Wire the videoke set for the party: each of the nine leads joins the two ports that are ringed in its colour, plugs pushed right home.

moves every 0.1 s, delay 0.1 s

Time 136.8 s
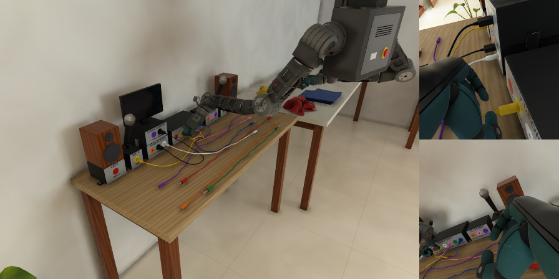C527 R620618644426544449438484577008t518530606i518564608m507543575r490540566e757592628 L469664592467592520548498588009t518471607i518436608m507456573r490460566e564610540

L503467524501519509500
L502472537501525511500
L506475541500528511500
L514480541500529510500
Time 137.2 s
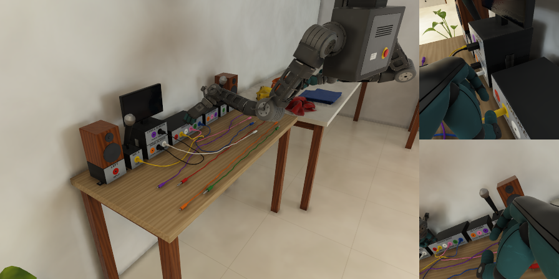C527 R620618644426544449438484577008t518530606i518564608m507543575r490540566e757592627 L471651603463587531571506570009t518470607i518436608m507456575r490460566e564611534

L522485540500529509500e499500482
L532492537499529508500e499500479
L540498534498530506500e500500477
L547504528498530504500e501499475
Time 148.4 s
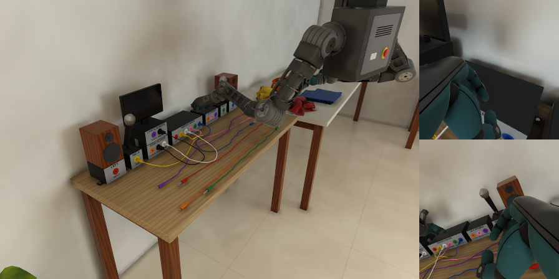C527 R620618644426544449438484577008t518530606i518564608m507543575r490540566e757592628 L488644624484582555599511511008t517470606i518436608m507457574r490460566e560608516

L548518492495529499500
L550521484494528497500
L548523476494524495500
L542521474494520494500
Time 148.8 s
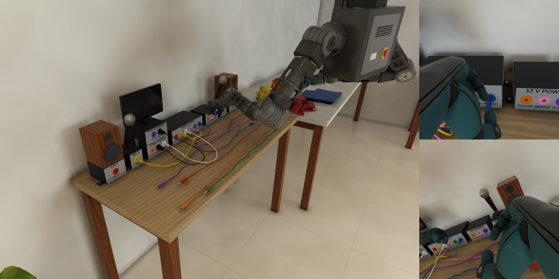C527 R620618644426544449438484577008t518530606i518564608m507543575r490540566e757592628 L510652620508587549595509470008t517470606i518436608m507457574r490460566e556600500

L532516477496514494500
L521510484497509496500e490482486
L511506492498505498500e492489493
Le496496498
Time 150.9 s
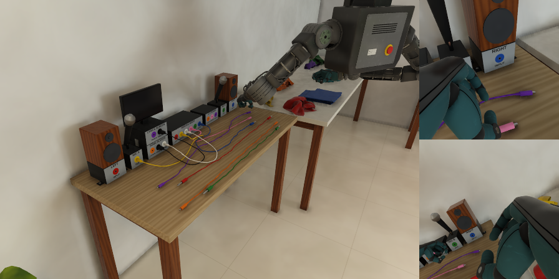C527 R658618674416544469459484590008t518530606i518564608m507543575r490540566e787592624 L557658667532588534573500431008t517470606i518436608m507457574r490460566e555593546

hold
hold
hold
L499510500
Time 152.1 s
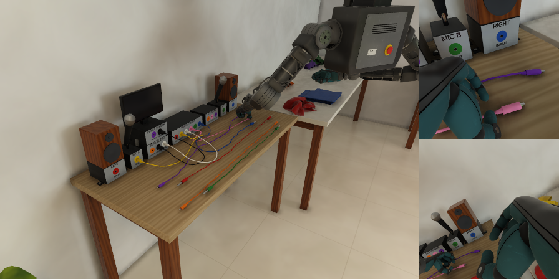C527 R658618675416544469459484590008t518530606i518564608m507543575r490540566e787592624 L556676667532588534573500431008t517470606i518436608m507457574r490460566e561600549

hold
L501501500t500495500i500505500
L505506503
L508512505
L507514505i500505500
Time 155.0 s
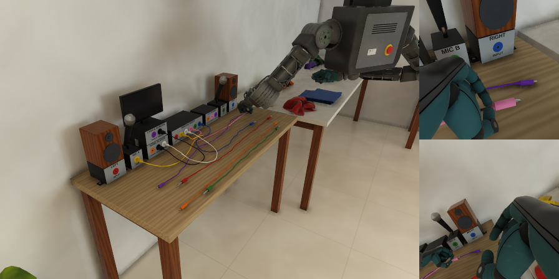C527 R658618675416544469459484590008t518530606i518564608m507543575r490540566e787592624 L558666668531588536576500435000t517464606i519447608m507456567r490459560e561599547

L486494489500477498500t500496498i500504498
L481497487500472498500e528518492
L479499487499470498500t501496498
L479499487499470498500t501495498i501505497m500499499r500499499
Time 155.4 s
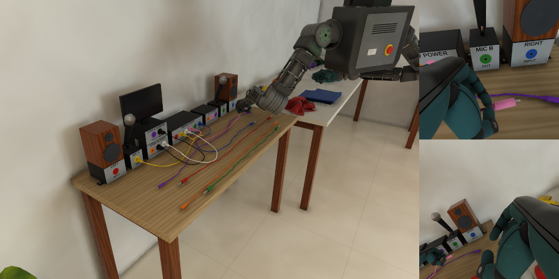C527 R658618675416544469459484590008t518530606i518564608m507543575r490540566e787592624 L550664663518587545595497468000t517464606i519447608m507456567r490459560e572606544

L480499487500471498500t501494497m500499498r500499498
L481499487500471498500i501506497
L480498488500470498500t501493497i501506496m500500497r499499498e524515514
L480498489500470498500e520513518
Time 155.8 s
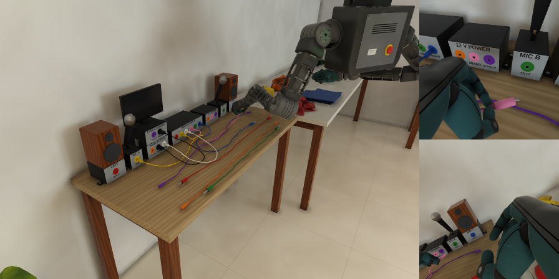C527 R658618675416544469459484590008t518530606i518564608m507543575r490540566e787592624 L541664658501587549599493511000t517464606i519448608m507455565r490457557e584613547

L480498489499470498500i501507496m500500498r500499498e518512521
L481499488499471498500
L480499489499471498500
L480498489500471498500
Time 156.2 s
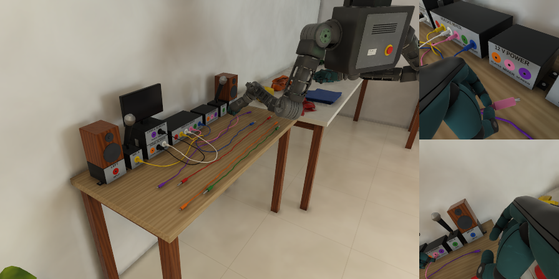C527 R658618675416544469459484590008t518530606i518564608m507543575r490540566e787592624 L531663652483588545585490552000t517464607i519448608m507455563r490456556e591617557

L482498491500470498500
L483501492499471498500i501506496e504502534
L482504496499476499500e497499531
L479508499499483499500e489496524
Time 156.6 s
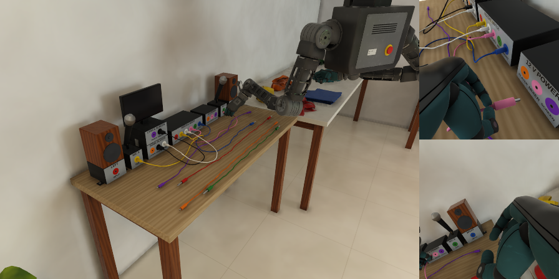C527 R658618675416544469459484590008t518530606i518564608m507543575r490540566e787592624 L523663649469588535557488581000t517463607i519448608m507455563r490456556e593618571

L479514503500491499500t501495498i501504498e487495519
L480518507500497500500t501496498m500500502r500501502e488495516
L484518509m500500503
L488515509r500501502
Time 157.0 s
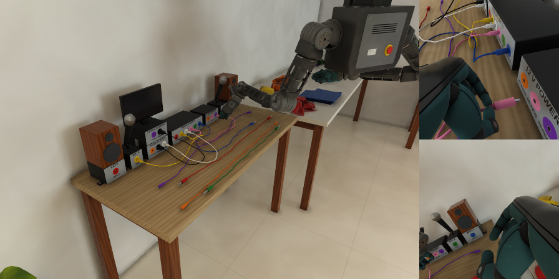C527 R658618675416544469459484590008t518530606i518564608m507543575r490540566e787592624 L515670651467589532550488586000t518464607i519448609m507456564r490457557e587616578

L493509505t501495498i501505497
Lt500495498
Lt500496498i500504498
Lr500500501
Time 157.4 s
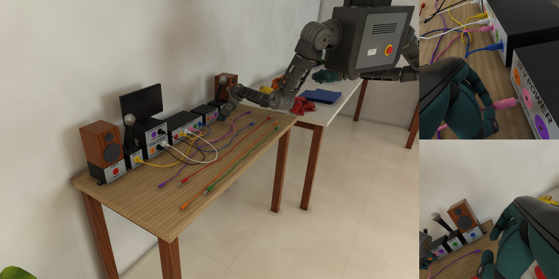C527 R658618675416544469459484590008t518530606i518564608m507543575r490540566e787592624 L513673652467589532550488586000t517464607i519448609m507455566r490458558e587616580

Lm500500501
Lr500501501
L499500501
L495499503500502500500
L492498505500503501500
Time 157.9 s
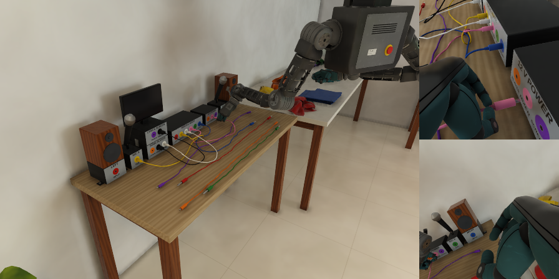C527 R658618675416544469459484590008t518530606i518564608m507543575r490540566e787592624 L513673653467589532550488586000t517464607i519448609m507455566r490458559e586616581

L492499504
L494500504500501500500
L496500503
L497499502
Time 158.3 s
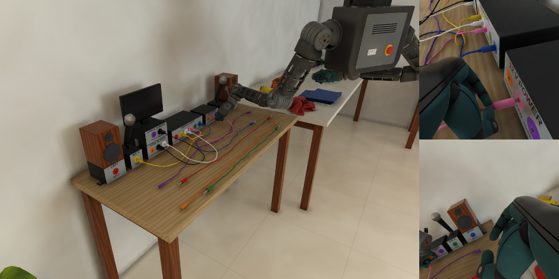C527 R658618675416544469459484590008t518530606i518564608m507543575r490540566e787592624 L510673654467589533553488584000t517464607i519448609m507455566r490459559e585615582

Lt501495498i501505497
Lt501494497m500500499r500499499
L497498502t502493497i502507496m500500498r500499498
L494497504t502491496i502508495m500500497
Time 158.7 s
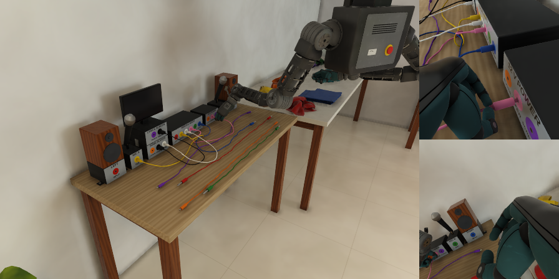C527 R658618675416544469459484590008t518530606i518564608m507543575r490540566e787592624 L510673654467589533553488584000t516463607i519448609m507455566r490458558e585615582

L490495506t502491495r500499498
L486492510
L485490513i498509494
L486490512
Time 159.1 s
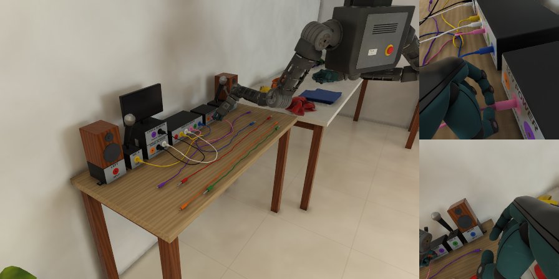C527 R659618674416544469459485590008t518530606i518564608m507543575r490540566e787592624 L508673654468589532552488585000t517464607i523448608m507455563r490457556e583614584

L488491511
L493494508
L498497506
L499498506
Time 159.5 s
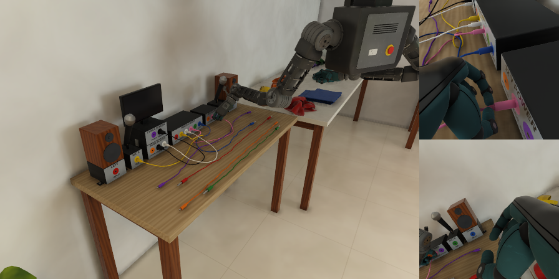C527 R658618674416544469459485590008t518530606i518564608m507543575r490540566e787592624 L508672654468589532552488584000t516464606i522448608m507455563r490457556e584614583

hold
L498498505
hold
hold
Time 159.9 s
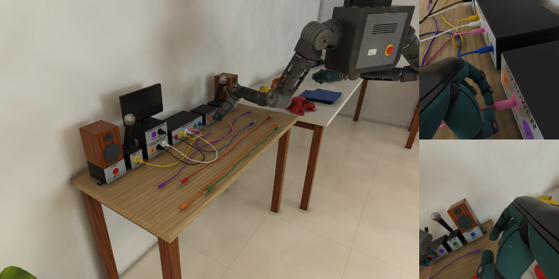C527 R658618674416544469459485590008t518530606i518564608m507543575r490540566e787592624 L508673654467589533552488584000t517464607i522447608m507455563r490457556e584614583

L498498504t501494497i498505496m499500502r500501502
Lt501501499i496495499m499501507r500503506
L499498503t501506501i496490499m500501508r500501507
L501496500t501507502i497489500m500501508r500501506
L505487496t500506501m500500505r500501505
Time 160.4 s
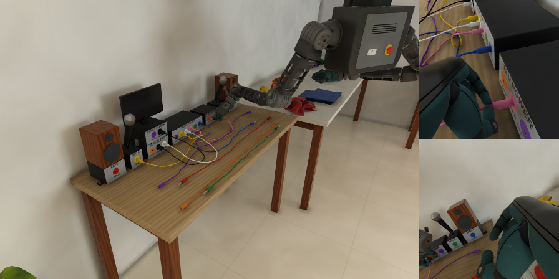C527 R658618675416544469459484590008t518530606i518564608m507543575r490540566e787592624 L508672655467588533553488584003t517467606i518441607m506457570r490459562e584614583

L510478493t500502499i500497500m500500502r500501503
L518473492t500500499m500500501
L525475493500503500500e508505480
L529486497500512501500e507505473
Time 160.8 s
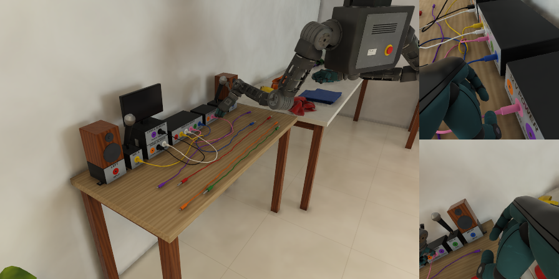C527 R658618675416544469459484590008t518530606i518564608m507543575r490540566e787592624 L514662653467588534553488584009t517470606i518436607m506457574r490460566e587616577

L532497502500521502500e506504466
L540503506500528502500
L546504508500530503500
L549504508500531503500
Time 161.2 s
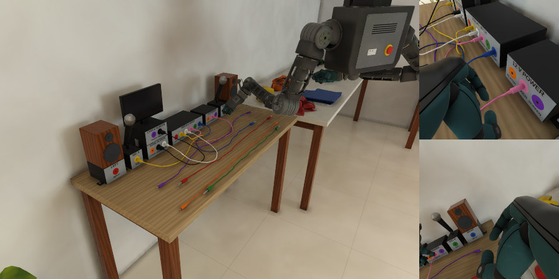C527 R658618675416544469459484590008t518530606i518564608m507543575r490540566e787592624 L530661654477588542578490562008t517470606i518436607m506457574r490460566e590618561

L549504508500531502500e497495466
L548504508500530502500e492492470
L548504509500530502500e490491475
L549505510500531502500e489491479
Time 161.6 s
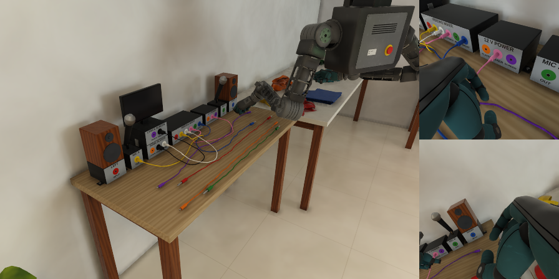C527 R658618675416544469459484590008t518530606i518564608m507543575r490540566e787592624 L551662658494587548597494522008t517470606i518436607m506457574r490460566e589615549

L548505509500531502500e487491484
L548504509500531502500e485491488
L547504510500530502500e484491494
L544503510500529502500e483492499
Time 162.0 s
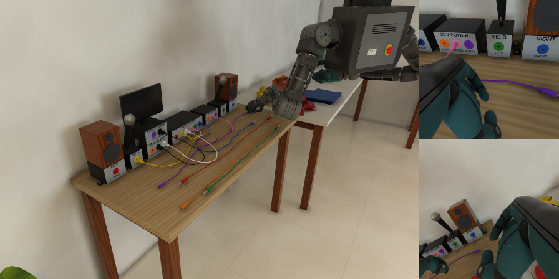C527 R658618675416544469459484590008t518530606i518564608m507543575r490540566e787592624 L573665663513588546597497477008t517470606i518436607m506457574r490460566e583611544

L538505509500526502500e484494502
L528512506501518501500e491498504
L518520504500511500500
L509523502500505500500
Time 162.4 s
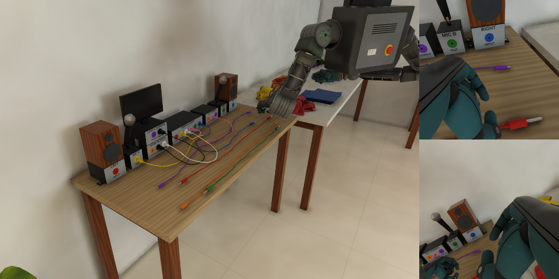C527 R658618675416544469459484590008t518530606i518564608m507543575r490540566e787592624 L588668666525588540585500447008t517470606i518436607m506457574r490460566e579610545

L503522501
L500514499
hold
L499500500
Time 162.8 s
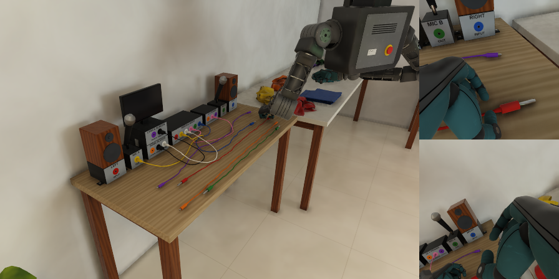C527 R658618675416544469459484590008t518530606i518564608m507543575r490540566e787592624 L590676666526588539583500445008t517470606i518436607m506457574r490460566e581611546

hold
L501501501500501500500t500495500i500505500
L503507505500502500500
L504513509500503500500
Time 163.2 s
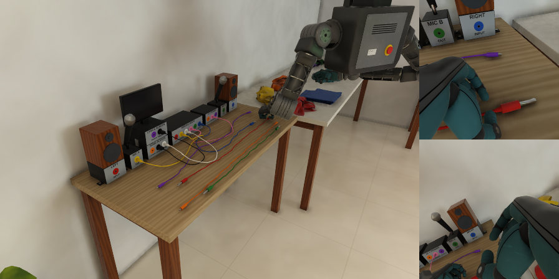C527 R658618675416544469459484590008t518530606i518564608m507543575r490540566e787592624 L590676666526588539583500444005t517468606i518438608m506457574r490460566e581612547

L504513508500503500500i500505500
L501511504500502500500t500499500
Lt500499500i500505500
Lt500498500i501505500
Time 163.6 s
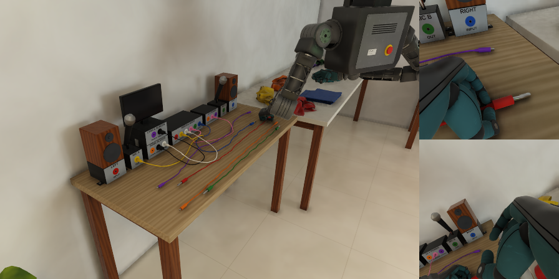C527 R658618675416544469459484590008t518530606i518564608m507543575r490540566e787592624 L591681669528588538581500441000t518464606i519443608m506457574r490460566e582613550

L500502499t500497500i501505500
Lt500501500i500501500
Lt500498498i500503498m500500499r500500499
Lt500495497i501505497m500500497r500500497
